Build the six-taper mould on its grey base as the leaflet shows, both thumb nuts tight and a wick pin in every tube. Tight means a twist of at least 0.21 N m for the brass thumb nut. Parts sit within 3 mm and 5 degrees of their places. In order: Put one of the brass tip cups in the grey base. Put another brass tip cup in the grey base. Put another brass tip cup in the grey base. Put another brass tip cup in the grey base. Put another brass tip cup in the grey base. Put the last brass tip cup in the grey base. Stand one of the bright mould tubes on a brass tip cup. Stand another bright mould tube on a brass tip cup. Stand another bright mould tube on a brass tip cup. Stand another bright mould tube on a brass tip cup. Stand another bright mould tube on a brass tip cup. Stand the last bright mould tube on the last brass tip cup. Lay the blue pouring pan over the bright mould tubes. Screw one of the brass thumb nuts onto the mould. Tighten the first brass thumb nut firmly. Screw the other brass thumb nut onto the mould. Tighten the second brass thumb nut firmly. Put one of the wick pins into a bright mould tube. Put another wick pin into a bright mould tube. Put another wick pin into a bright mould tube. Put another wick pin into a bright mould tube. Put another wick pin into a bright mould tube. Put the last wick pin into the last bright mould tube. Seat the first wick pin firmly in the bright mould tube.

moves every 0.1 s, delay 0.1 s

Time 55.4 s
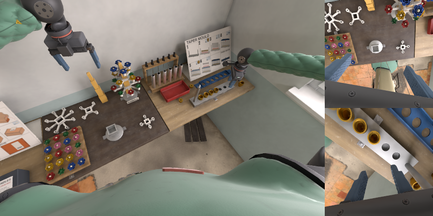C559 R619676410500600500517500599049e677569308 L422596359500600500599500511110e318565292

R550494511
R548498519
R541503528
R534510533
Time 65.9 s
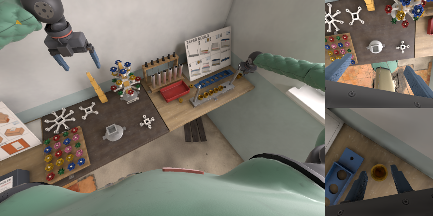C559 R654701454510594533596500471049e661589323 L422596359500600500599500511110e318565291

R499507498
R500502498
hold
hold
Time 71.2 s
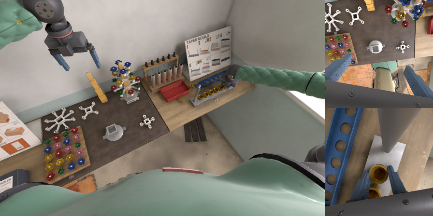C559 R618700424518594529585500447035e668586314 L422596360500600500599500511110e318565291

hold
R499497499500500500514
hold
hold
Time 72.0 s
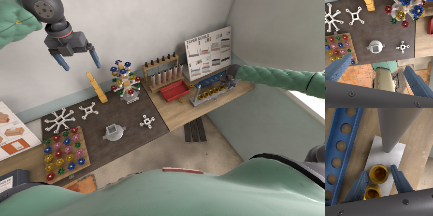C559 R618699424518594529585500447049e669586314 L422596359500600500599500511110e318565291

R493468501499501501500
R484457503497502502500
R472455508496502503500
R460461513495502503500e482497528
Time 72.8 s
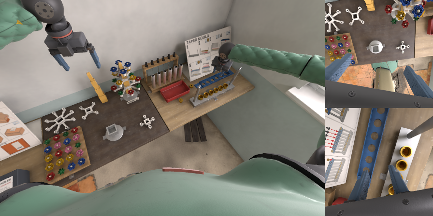C559 R592673433512598518582500443040e661582327 L422596359500600500599500511110e319565291

R448478514496502503500e465506536
R447479513496502503500e463503537
R447479514496502503500
R445480513495502504500
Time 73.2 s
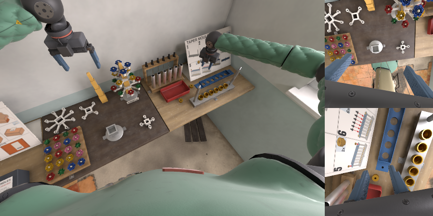C559 R570664439508599511580500440040e648583340 L422596359500600500599500511110e318564291

R445480513495503504500
R446483513496503503500
R447488512496502503500e454506530
R450494511496502503500e454505528
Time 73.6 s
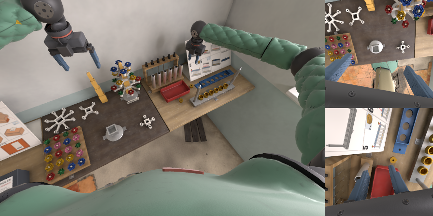C559 R547658445504600504578500437040e633585352 L422596359500600500599500511110e319564291

R461506508497501503500e460509521
R474517504498501503500e467514514
R489520501499501502500
R498515500
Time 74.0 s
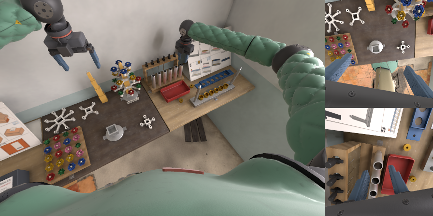C559 R535665448500600500577500436040e623589357 L423596359500600500599500511110e319564290

R502508499
hold
hold
hold
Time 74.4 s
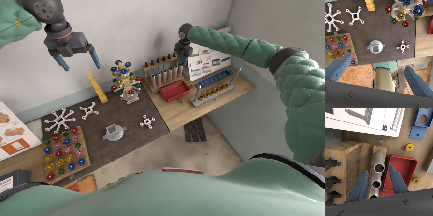C559 R534666448500600500577500436040e622590357 L422596359500600500599500511110e319564290

hold
hold
R503499499
hold
hold
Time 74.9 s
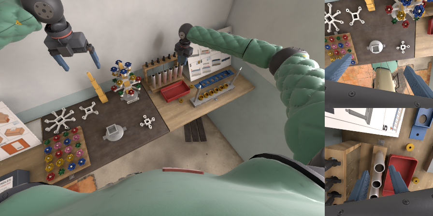C559 R535666448500600500577500436040e622590356 L422596359500600500599500511110e319564290

R501499499
hold
hold
R500503499
R500510498
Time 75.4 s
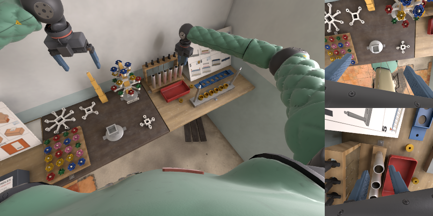C559 R535666448500600500577500436040e622590357 L422596359500600500599500511110e319564290

R500518498
R501522499
R501520499
R501514499
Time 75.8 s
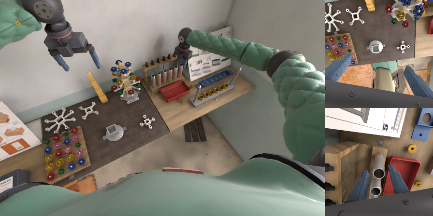C559 R535675448500600500577500436040e620594356 L422596359500600500599500511110e319564290

R501507499
hold
hold
R501498499500500500460
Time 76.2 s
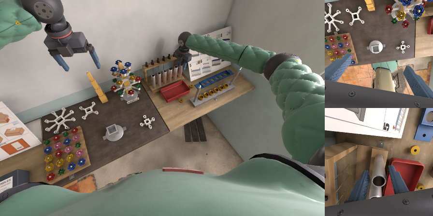C559 R535678448500600500577500436040e620596356 L422596359500600500599500511110e319564290

hold
hold
hold
hold
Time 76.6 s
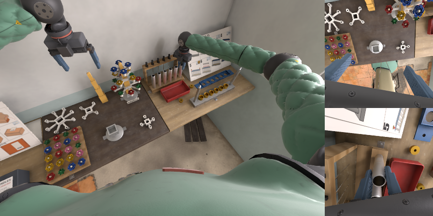C559 R535678448500600500577500436025e619596356 L422596359500600500599500511110e319564290

hold
R501496499
R501490499e493497505
R501480498e496492506
R502466498e499487506
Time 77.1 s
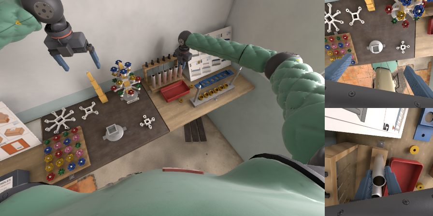C559 R535672448500600500577500436025e621593356 L422596359500600500599500511110e319564290

R507458496e504485504
R519458493e513485498
R532467488e522487492
R543476486e528489486
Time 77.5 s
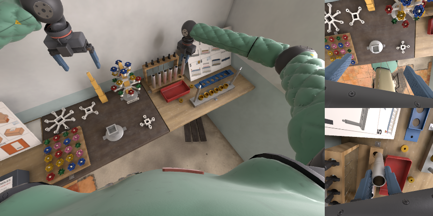C559 R544657445500600501577500436025e630586354 L423596359500600500599500511110e319564290

R550485484e531492482
R552492482e531495479
R553495482e530495478
R553495483e529494477
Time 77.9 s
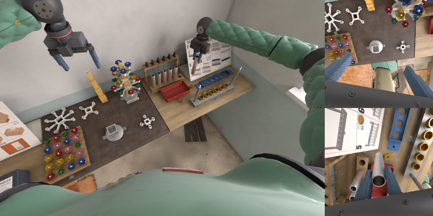C559 R562654439500600500577500436025e646582343 L422596359500600500599500511110e319564291

R551495484e526494478
R551495484e525494477
R552495484e524493477
R552495484e522493478
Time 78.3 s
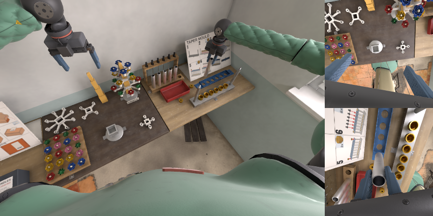C559 R584653432500600500577500436025e659578330 L422596359500600500599500511110e318565291

R551496485e520494478
R551497486e519492478
R551500486
R547506487
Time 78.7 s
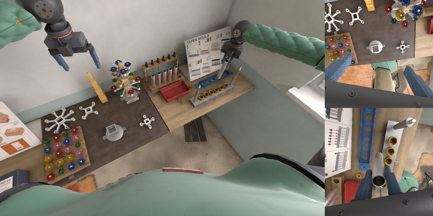C559 R609653426500600500577500436025e669573318 L422596359500600500599500511110e318564291

R540513489
R525522492
R512524495
R503520497
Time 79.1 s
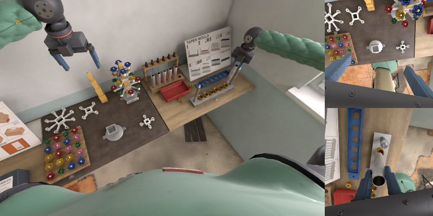C559 R618661424500600500577500436025e673574313 L422596360500600500599500511110e318565291

R500511499
R499504499
hold
hold
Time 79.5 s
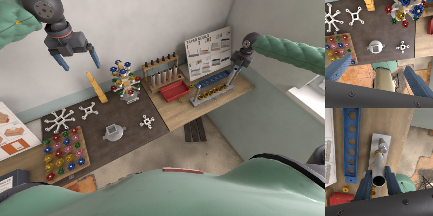C559 R618665424500600500577500436025e673576313 L422596359500600500599500511110e318565291

hold
hold
hold
R497498499
R497497499
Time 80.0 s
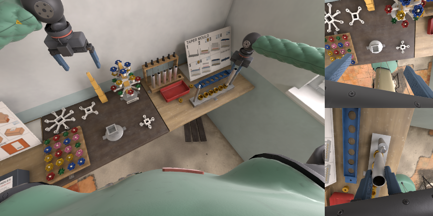C559 R618665424500600500577500436025e672576313 L422596359500600500599500511110e318565291

hold
R499497499
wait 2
R499499499
R499501499
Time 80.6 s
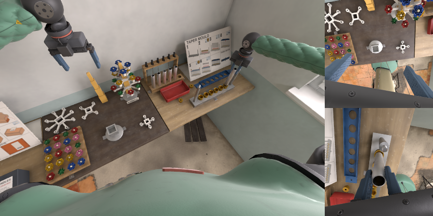C559 R618665424500600500577500436025e672576313 L422596359500600500599500511110e318565291

R500503498
R500503498
R499503499
R499503499
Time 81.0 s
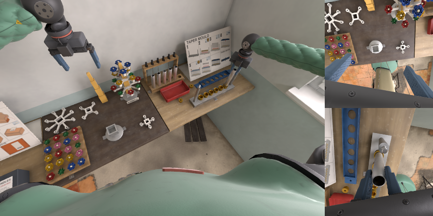C559 R618667424500600500577500436025e672576313 L422596359500600500599500511110e318565291

R499503499
R499502499
R499502499
R499503498
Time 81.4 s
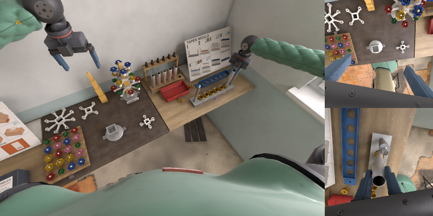C559 R618669424500600500577500436025e672577314 L422596359500600500599500511110e318565291

R499503498
R499503499
hold
R499498499
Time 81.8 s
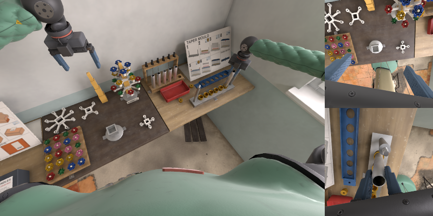C559 R618670424500600500577500436025e671578314 L422596359500600500599500511110e318565291

R500497499
R500497499
hold
hold
